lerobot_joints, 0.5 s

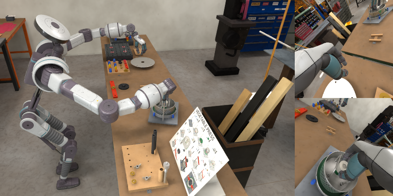R joints 96 51 -59 73 102 -71 -49, 847 -341 89, 2 5 -100, 44 89 5, 39, tips 21 27 153, 30 86 154, 6 86 155. L joints 117 54 -80 68 106 -67 -34, 883 415 193, 0 1 -100, -71 71 0, 16, tips 21 -40 153, 30 -76 155, 6 -76 155. Torso joints 432. Base. Camera 208 -1744 1107, 28 79 -54, 95 -32 3
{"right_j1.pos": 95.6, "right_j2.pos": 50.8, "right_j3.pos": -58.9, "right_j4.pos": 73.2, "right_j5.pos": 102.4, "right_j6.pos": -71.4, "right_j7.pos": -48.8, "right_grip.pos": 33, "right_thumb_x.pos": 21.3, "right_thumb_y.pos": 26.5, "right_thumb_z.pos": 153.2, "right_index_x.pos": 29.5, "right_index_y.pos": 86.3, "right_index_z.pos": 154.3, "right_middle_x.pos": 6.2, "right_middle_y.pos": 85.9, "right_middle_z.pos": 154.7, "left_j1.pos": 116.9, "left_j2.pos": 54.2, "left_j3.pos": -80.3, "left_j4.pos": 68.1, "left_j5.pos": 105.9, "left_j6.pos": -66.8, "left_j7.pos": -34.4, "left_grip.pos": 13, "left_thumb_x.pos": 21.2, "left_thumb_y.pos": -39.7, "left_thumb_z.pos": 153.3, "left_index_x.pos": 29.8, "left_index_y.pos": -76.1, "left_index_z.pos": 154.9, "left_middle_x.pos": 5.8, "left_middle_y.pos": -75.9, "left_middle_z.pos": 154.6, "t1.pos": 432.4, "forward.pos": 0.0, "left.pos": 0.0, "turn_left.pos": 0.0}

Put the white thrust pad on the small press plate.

{"right_j1.pos": 94.8, "right_j2.pos": 51.5, "right_j3.pos": -59.8, "right_j4.pos": 74.1, "right_j5.pos": 103.1, "right_j6.pos": -68.7, "right_j7.pos": -50.0, "right_grip.pos": 20, "right_thumb_x.pos": 22.3, "right_thumb_y.pos": 37.4, "right_thumb_z.pos": 151.1, "right_index_x.pos": 29.3, "right_index_y.pos": 79.6, "right_index_z.pos": 152.8, "right_middle_x.pos": 5.8, "right_middle_y.pos": 81.9, "right_middle_z.pos": 153.1, "left_j1.pos": 116.9, "left_j2.pos": 54.2, "left_j3.pos": -80.3, "left_j4.pos": 68.1, "left_j5.pos": 105.9, "left_j6.pos": -66.8, "left_j7.pos": -34.4, "left_grip.pos": 13, "left_thumb_x.pos": 21.2, "left_thumb_y.pos": -39.8, "left_thumb_z.pos": 153.3, "left_index_x.pos": 29.7, "left_index_y.pos": -76.0, "left_index_z.pos": 154.9, "left_middle_x.pos": 5.8, "left_middle_y.pos": -76.5, "left_middle_z.pos": 153.7, "t1.pos": 431.9, "forward.pos": 0.0, "left.pos": 0.0, "turn_left.pos": 0.0}
